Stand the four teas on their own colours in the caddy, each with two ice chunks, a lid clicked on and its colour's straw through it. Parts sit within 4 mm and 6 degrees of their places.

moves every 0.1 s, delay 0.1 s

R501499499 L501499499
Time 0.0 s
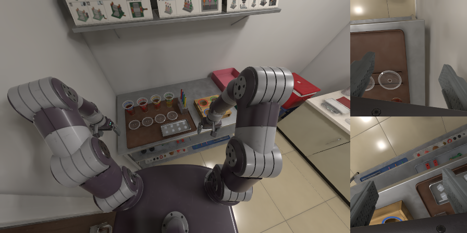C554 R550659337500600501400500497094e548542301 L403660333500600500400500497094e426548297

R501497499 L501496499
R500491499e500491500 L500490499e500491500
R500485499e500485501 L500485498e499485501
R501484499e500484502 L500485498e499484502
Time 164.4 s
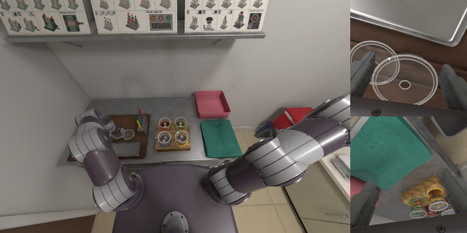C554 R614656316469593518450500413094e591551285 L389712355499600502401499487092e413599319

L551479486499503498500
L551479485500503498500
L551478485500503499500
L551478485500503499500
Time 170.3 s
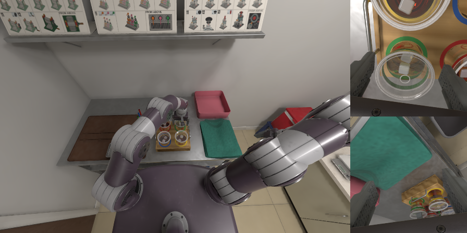C554 R614656316469593518450500413094e590551285 L511691371500600501400500510082e485590323

L500508513
L499511504
L499512499
L499512498
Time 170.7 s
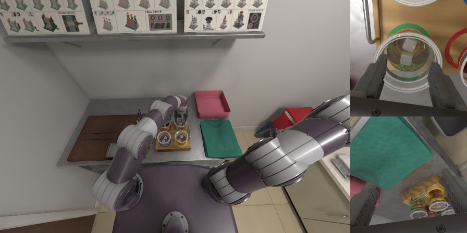C554 R614656316469593518450500413094e590551284 L511694377500600500400500510060e485597326

L499513498
hold
hold
L498500498
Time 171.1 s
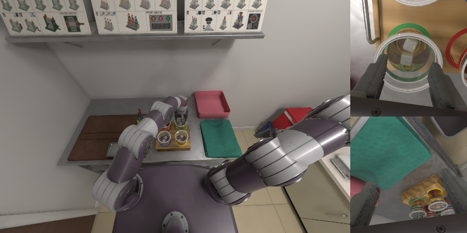C554 R614656316469593518450500413094e591551286 L512694379500600500400500510060e485598328

L497489498
L491482496
L481481491500499500500
L468489483500498500500
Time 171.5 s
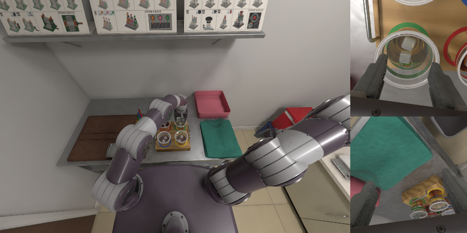C554 R614656316468593517450499413094e590551284 L510690376500600500400500510060e484593325

L458496479500497500500
L452500478500497500500
L450501478500497500500
L449502477499496500500
